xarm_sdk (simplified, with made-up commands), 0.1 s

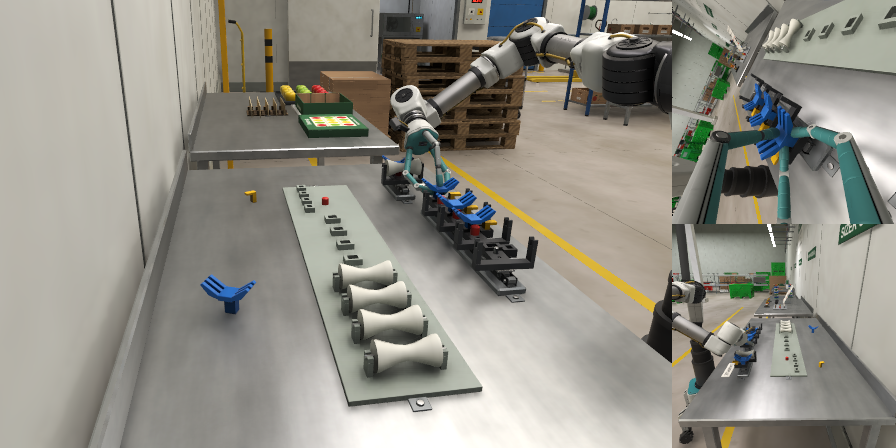R 301 -453 74, 35 80 -49, -18 -46 -87, 17, tips 0 -14 198, 13 8 199, -14 8 199. Base. Camera 1128 384 438, -52 -77 -37, -84 55 2
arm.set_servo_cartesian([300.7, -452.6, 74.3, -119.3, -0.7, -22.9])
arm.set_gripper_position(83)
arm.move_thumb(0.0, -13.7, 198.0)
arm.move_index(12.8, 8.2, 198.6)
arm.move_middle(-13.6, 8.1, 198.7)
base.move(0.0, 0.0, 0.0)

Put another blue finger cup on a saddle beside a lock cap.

arm.set_servo_cartesian([301.1, -452.0, 70.5, -119.7, -0.7, -22.9])
arm.set_gripper_position(10)
arm.move_thumb(0.0, -11.3, 197.3)
arm.move_index(2.0, 5.1, 194.8)
arm.move_middle(-2.4, 5.0, 194.7)
base.move(0.1, -0.2, 0.0)
